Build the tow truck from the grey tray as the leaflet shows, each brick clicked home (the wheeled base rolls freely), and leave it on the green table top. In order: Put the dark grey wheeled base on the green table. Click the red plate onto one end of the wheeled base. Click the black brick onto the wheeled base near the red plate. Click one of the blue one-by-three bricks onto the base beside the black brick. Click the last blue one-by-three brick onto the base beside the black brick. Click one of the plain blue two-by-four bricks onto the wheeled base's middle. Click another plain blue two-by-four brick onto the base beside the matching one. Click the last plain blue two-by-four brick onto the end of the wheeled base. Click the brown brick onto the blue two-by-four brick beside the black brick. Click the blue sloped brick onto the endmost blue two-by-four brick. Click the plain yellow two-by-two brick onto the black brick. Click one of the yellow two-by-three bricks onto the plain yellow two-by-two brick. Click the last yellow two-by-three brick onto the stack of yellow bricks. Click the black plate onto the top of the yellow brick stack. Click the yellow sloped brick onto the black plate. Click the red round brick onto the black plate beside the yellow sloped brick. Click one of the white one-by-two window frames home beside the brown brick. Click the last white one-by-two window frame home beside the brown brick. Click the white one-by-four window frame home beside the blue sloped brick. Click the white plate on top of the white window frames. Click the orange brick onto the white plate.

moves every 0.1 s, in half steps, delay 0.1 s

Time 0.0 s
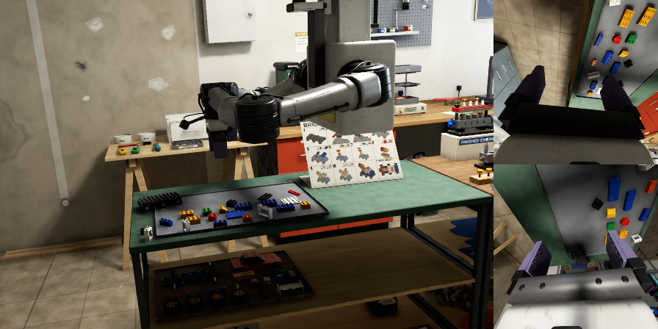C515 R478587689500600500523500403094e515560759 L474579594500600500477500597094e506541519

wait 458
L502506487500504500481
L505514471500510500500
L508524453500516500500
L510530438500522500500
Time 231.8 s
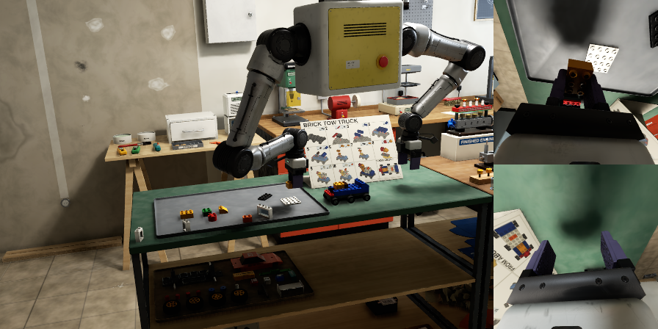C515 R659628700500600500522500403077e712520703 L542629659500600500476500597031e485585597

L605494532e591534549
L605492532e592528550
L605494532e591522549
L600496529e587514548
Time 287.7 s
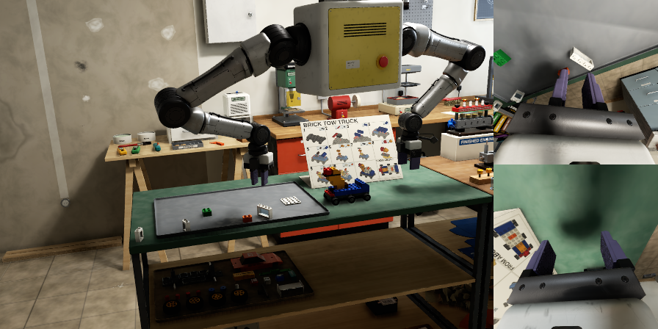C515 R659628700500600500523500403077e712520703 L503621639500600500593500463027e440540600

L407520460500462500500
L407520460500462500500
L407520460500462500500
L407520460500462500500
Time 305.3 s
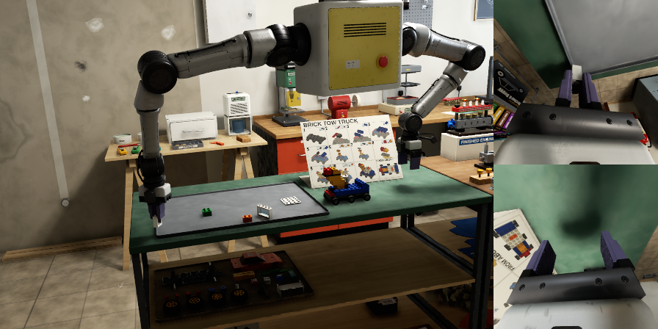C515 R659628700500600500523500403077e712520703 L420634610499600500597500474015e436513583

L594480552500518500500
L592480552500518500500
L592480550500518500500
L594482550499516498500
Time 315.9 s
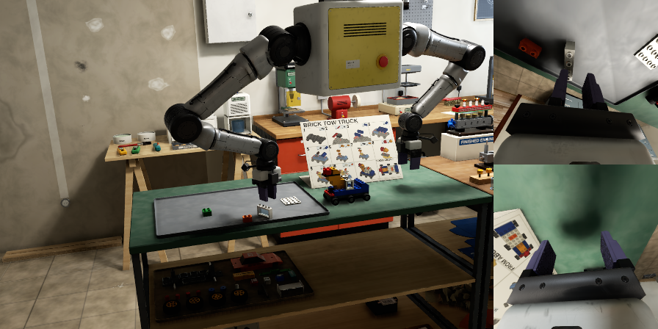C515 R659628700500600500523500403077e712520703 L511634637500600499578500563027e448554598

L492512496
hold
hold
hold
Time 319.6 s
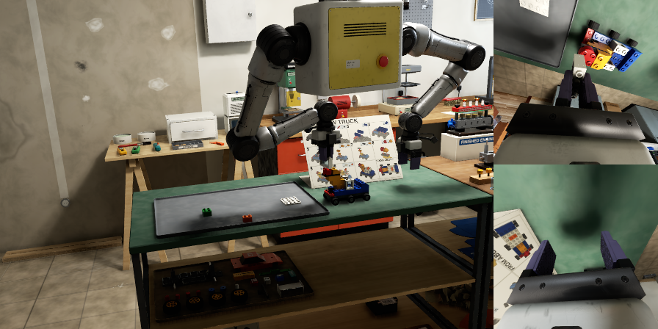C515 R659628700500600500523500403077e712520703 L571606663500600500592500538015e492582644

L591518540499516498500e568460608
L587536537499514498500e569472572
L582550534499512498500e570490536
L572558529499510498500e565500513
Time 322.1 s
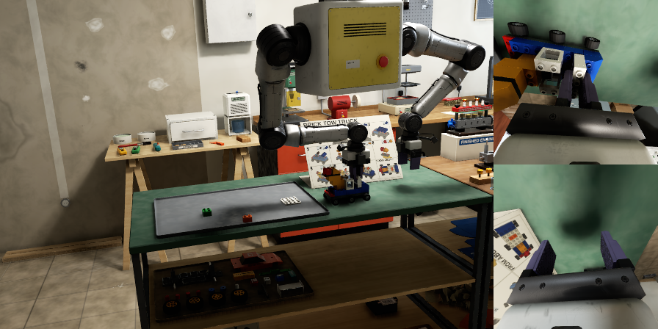C515 R659628700500600500523500403077e712520703 L600631675501600500597499524015e519578664

L496514499499498503500
L494516500
L496516499
hold
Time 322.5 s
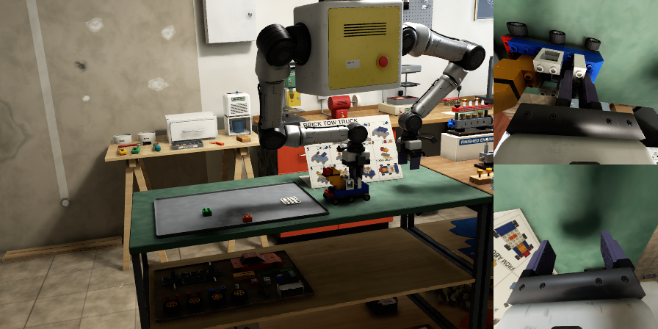C515 R659628700500600500523500403077e712520703 L600631675500600500597500524015e519578664

hold
L496512499
L498506501500500500500e500496506
L498502501
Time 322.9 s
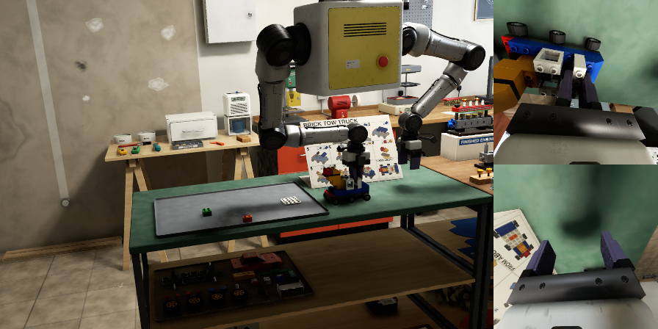C515 R659628700500600500523500403077e712520703 L600632675500600500597500524015e519579664

L500500500
hold
hold
hold
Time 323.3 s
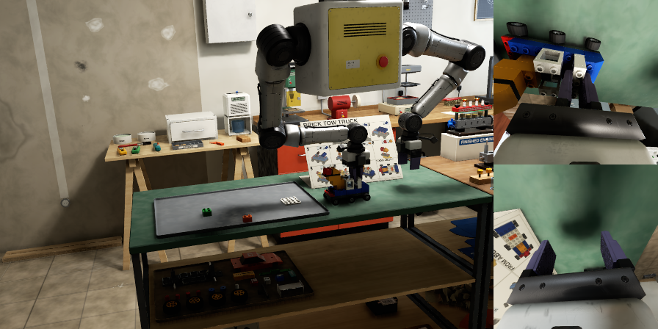C515 R659628700500600500523500403077e712520703 L600632675501600500597499524015e519578665

hold
L500500500500500500510
L500500500500500500506
hold
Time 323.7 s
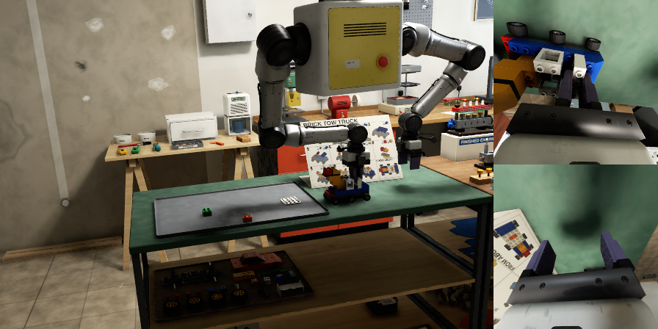C515 R659628700500600500523500403077e712520703 L600632675501600500597500524016e519578665

hold
L500492500
L500476500
L498456501501500502500
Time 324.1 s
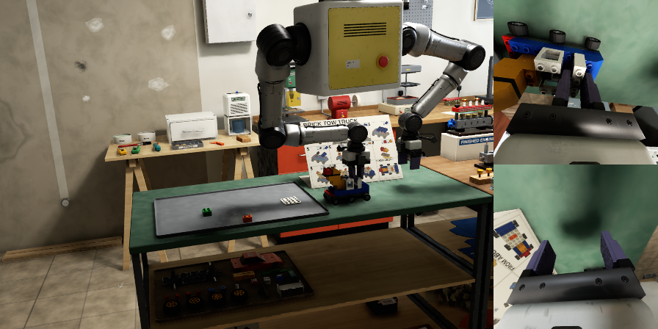C515 R659628700500600500523500403077e712520703 L600630675500600500597500524021e519578665

L498436501501502502500
L487430500500510500500
L466442498500524500500
L447462498500534500540e448470529
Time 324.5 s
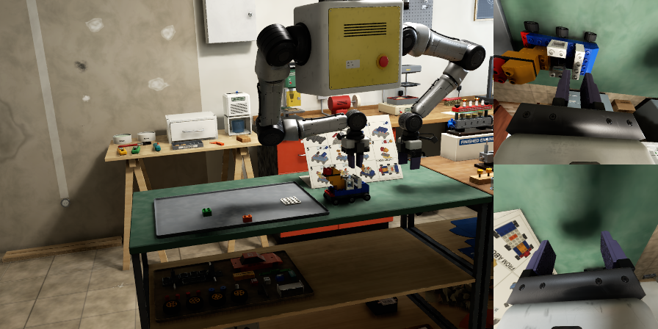C515 R659628700500600500523500403077e712520703 L598617675500600500598500519021e517576668

L442480497500538500540
L444490497500540500540
L444496495498540501540
L442498497498540501540
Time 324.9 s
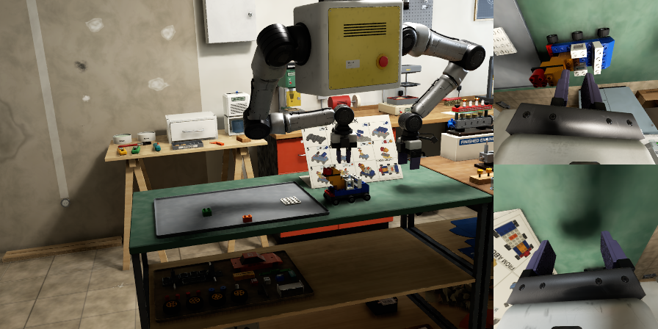C515 R659628700500600500523500403077e712520703 L586613674500600500600500491028e506570673

L442500497500540500540
L444500497500538500534
L444500495501538502500e447464511
L444500497500540500500e449460512
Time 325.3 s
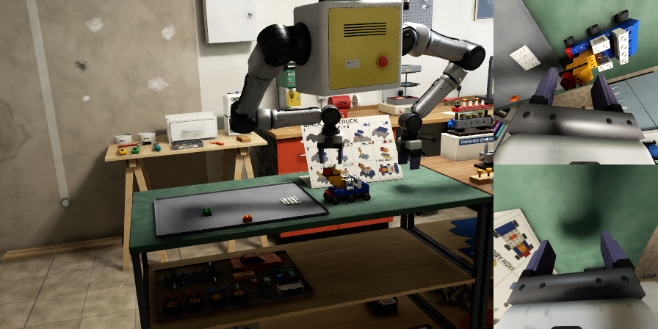C515 R659628700500600500523500403077e712520703 L574613674500600500593500462064e493564674

L442500497500540500500
L442502497500538500500
L444500495500538500500
L444508497500538500500
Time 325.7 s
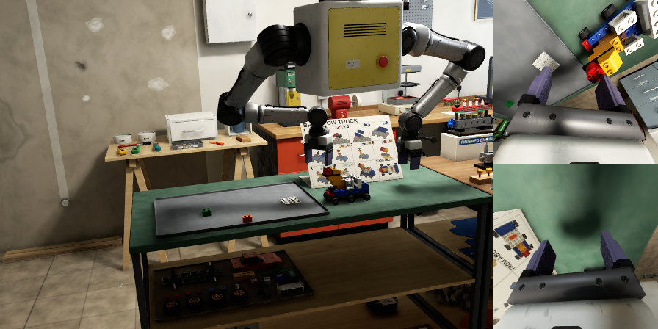C515 R659628700500600500523500403077e712520703 L562613673501600500578500437075e482555676

L444520497498540501500
L444544497498540501500
L444570497501538502500e470488484
L444588495501538502500e478498484
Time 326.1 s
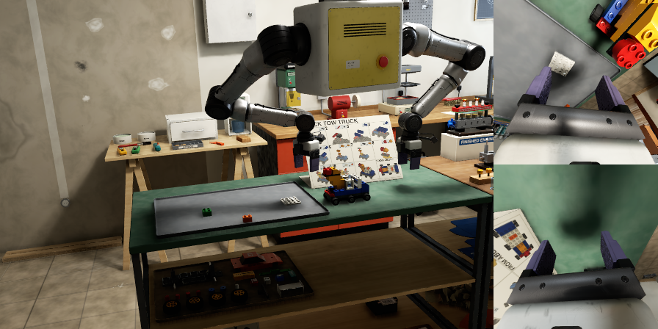C515 R659628700500600500523500403077e712520703 L550620672500600500556500417075e472549674

L444592497500538500500e478512469
L451584497500534500500e478524459
L461570496500528500500e483532453
L474552498500520500500e490528461
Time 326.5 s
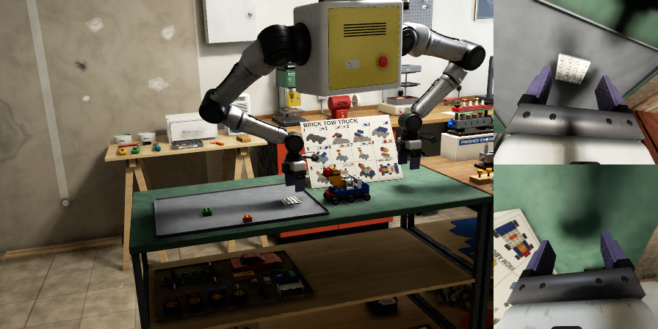C515 R659628700500600500523500403077e712520703 L539638671500600500533500406075e468551668

L485534500500510500500
L494518502
hold
hold
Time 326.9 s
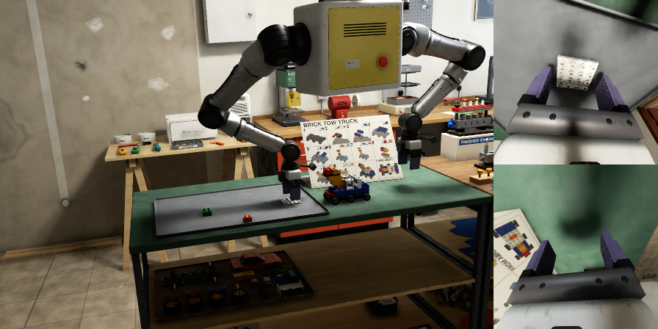C515 R659628700500600500523500403077e712520703 L536645671500600500526500404075e467555663

L499500498
hold
L500500500
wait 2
L498514501
L498526501
L499522498
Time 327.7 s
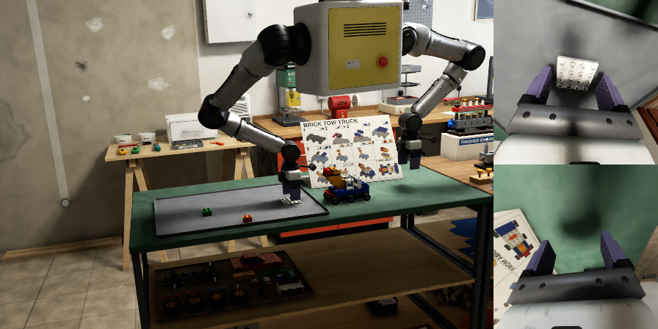C515 R659628700500600500523500403077e712520703 L536646671500600500527500404075e467556662

L500508500
L498506501
L498508501502500499460
L500508500502500499460
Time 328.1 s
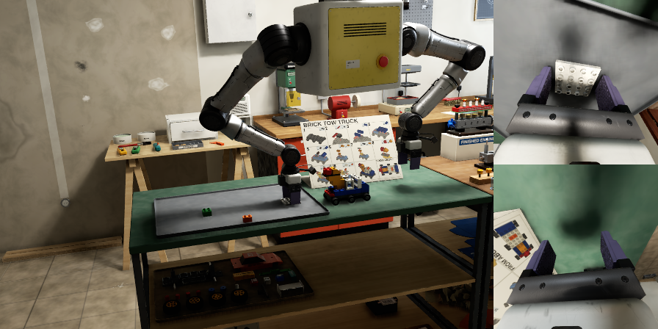C515 R659628700500600500523500403077e712520703 L535649671500600500527500404075e468557662

L500502500500500500460
hold
L500500500500500500460
L500500500500500500490
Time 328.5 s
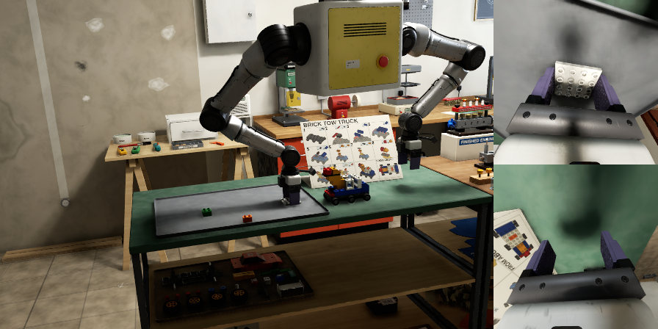C515 R659628700500600500523500403077e712520703 L535650671500600500527500404064e468558661

L502498499500500500490
L502486499500500500490
L506470500
L517452501
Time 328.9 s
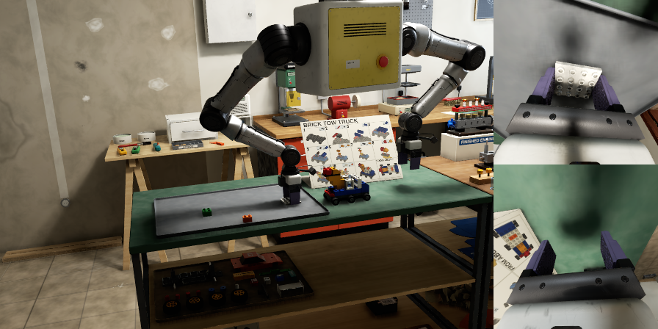C515 R659628700500600500523500403077e712520703 L536648671500600500527500404063e468557662

L532436502
L547422504e513482534
L556416503e522480543
L560412504500502500500
